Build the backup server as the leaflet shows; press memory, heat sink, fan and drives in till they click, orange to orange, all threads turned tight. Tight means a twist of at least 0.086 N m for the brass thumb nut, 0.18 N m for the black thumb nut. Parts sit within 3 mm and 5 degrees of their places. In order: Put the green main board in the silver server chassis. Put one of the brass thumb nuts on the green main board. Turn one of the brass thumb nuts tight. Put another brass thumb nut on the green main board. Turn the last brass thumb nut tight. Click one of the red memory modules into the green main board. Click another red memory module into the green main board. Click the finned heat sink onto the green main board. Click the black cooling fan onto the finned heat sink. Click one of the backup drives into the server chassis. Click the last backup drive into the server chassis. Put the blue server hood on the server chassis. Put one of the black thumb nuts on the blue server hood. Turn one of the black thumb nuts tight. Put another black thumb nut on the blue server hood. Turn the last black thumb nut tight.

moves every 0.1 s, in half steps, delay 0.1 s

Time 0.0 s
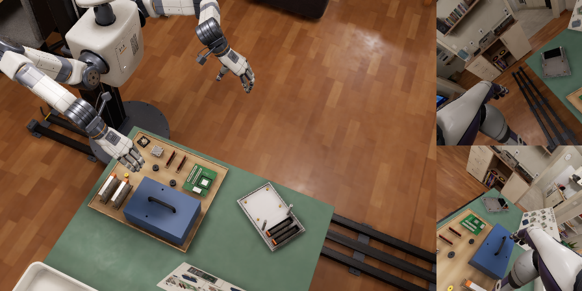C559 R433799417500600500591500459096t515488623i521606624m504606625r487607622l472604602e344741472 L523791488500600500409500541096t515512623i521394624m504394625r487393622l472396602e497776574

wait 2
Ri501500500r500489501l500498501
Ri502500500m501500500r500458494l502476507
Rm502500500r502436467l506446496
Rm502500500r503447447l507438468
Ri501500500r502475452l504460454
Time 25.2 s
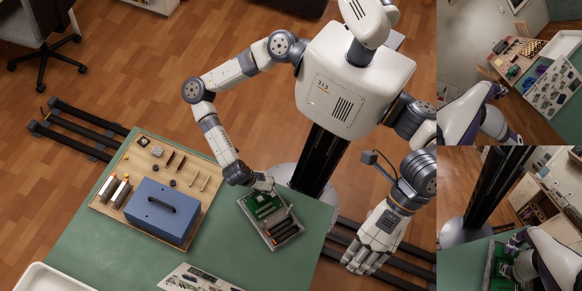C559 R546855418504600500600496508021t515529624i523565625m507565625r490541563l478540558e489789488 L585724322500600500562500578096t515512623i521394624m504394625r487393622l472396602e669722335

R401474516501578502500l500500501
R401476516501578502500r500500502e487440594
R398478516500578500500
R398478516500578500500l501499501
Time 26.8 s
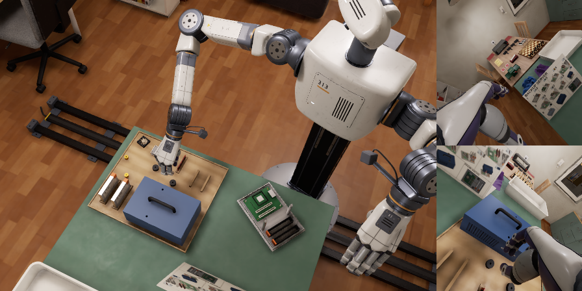C559 R463841430500600498443498418021t515529624i523565625m507565625r490540566l479539560e489762526 L585724322500600500562500578096t515512623i521394624m504394625r487393622l472396602e669722335

R398508516502580499500e495542467
R397512514502582499500e493546457
R398520516501582502500
R400532515501580502500
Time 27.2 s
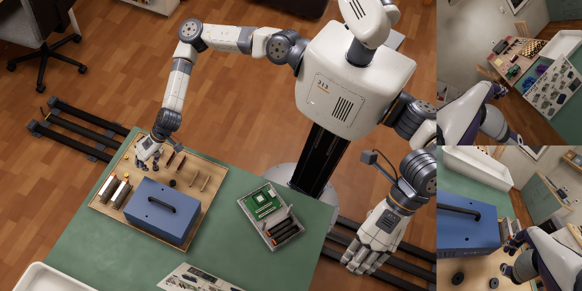C559 R442843433500600498408500461021t515529624i523565625m507565625r490540566l479539560e488771518 L585724322500600500562500578096t515512623i521394624m504394625r487393622l472396602e669722335

R409546514502572499500
R421562511502564499500
R443568508503548501500
R472562504503526501500
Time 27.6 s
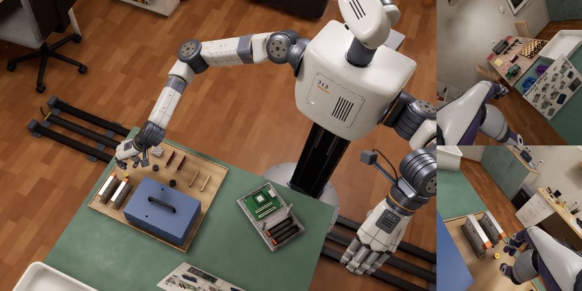C559 R423853435500600498400500508021t515529624i523565625m507565625r490540566l479539560e488783503 L585724322500600500562500578096t515512623i521394624m504394625r487393622l472396602e669722335

R491544501503512501500
hold
R502506499
hold
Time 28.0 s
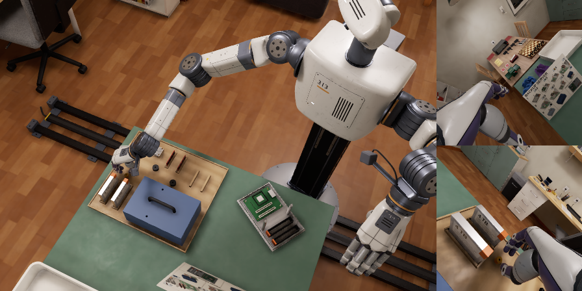C559 R421860436500600499401500517021t515529624i523565625m507565625r490540566l479539560e489786499 L585724322500600500562500578096t515512623i521394624m504394625r487393622l472396602e669722335

hold
R499512498
R498524497
R500532496
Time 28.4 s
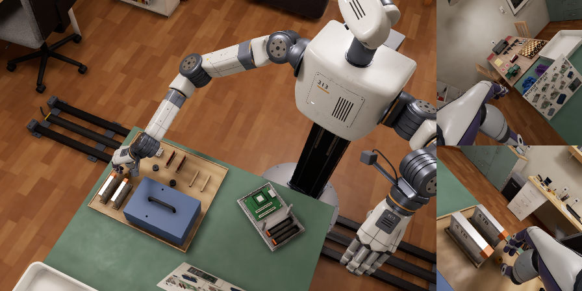C559 R421861435500600499401500517021t515529624i523565625m507565625r490540566l479539560e490788498 L585724322500600500562500578096t515512623i521394624m504394625r487393622l472396602e669722335

R500532496
R499526498
R500520500500498500500t500504500i501496500m500495500
hold
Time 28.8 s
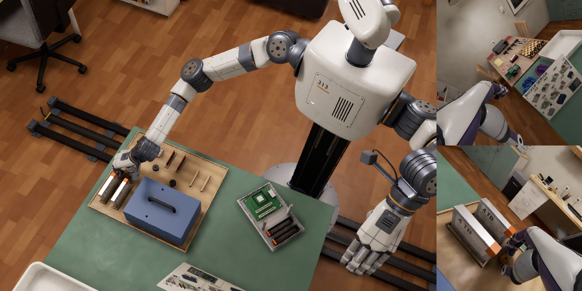C559 R421867435500600499401500516021t515529624i523565625m507565625r490540566l479539560e491790495 L585724322500600500562500578096t515512623i521394624m504394625r487393622l472396602e669722335

R501504502500498500500i500496500m500495500
Rt500503500i500495500m500495500
Rt500503500m500495500
R500500500500502500500i500495500m500494500
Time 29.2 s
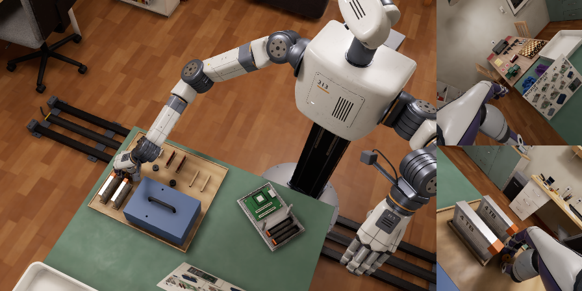C559 R421868435500600499401500515011t515533624i524559625m507559626r490540566l479539560e491790495 L585724322500600500562500578096t515512623i521394624m504394625r487393622l472396602e669722335

Rt500499500i500495500m500500499
R500496500t500504499i499498499m499498498
R500488500t501511497i499497498m499495497r500500498l500501498e494490506
R498480501t502517495i498496497m499493497r500500497l500500497e492486510
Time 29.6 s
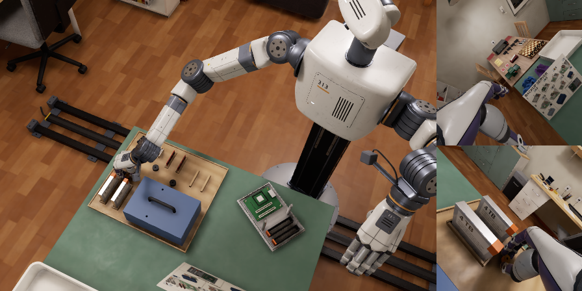C559 R421868435500600499401500516009t515532624i524556626m506557625r490540566l479539560e491789495 L585724322500600500562500578096t515512623i521394624m504394625r487393622l472396602e669722335

R498474501t501512496i499496498m500495498l501500497
R502482499i499494498m500495498r499500497l501500497
R500492500r499500497
Rm500494498l500500498
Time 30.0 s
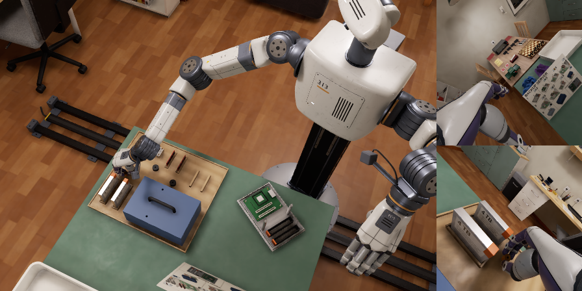C559 R421864435500600499401500516007t516535624i524557625m506556625r490540562l479539556e490788497 L585724322500600500562500578096t515512623i521394624m504394625r487393622l472396602e669722335

Rt500510497r500501497l500500498
hold
R502488499500498500500r500501497l500501498
R506464498500496500500
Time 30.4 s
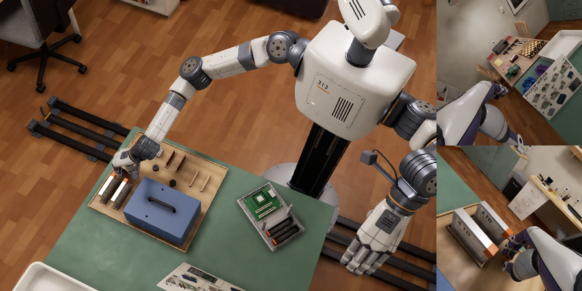C559 R421864435500600499401500516007t516535624i524557625m506556625r490541559l479540554e490787497 L585724322500600500562500578096t515512623i521394624m504394625r487393622l472396602e669722335

R517438496500484500500
R538420492500464500500r500501498l500501499
R559420488500442500500t500511496
R576434484499428498500t500513496i498494498m499494497r500501499l500501499
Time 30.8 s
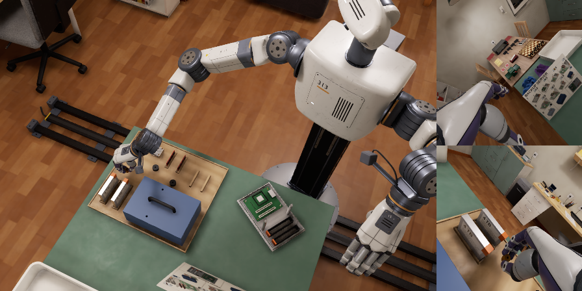C559 R426850434499600499400499498007t516535624i524557625m506556625r490542557l478541552e488779509 L585724322500600500562500578096t515512623i521394624m504394625r487393622l472396602e669722335

R583450482499422498500t500515495i498493497m499493496r500501499l500501499e498432570
R585466481499418498500i498492497m499492496e499436558
R585476481499418498500e500444545
R586484482499418498500m500493497
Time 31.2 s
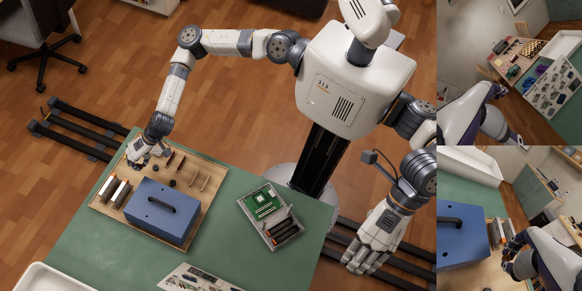C559 R443841430500600499416500446006t515535624i523557625m506556625r490543556l478542551e487767521 L585724322500600500562500578096t515512623i521394624m504394625r487393622l472396602e669722335

R586488482500418500500
R585494481500416500500
R585498481499418498500
R584498479499418498500
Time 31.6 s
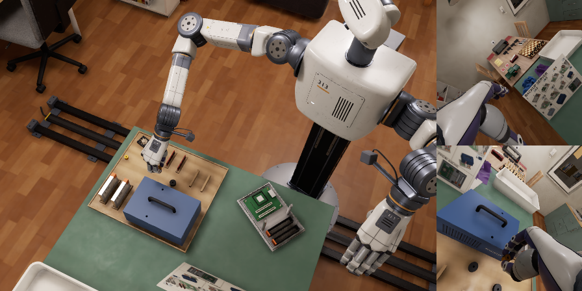C559 R461839427500600500460500409006t515535624i524557625m506556625r490543556l478542551e487761524 L585724322500600500562500578096t515512623i521394624m504394625r487393622l472396602e669722335

R584500479499418498500
R584502479499418498500
R587506480499416498500
R584508479499418498500
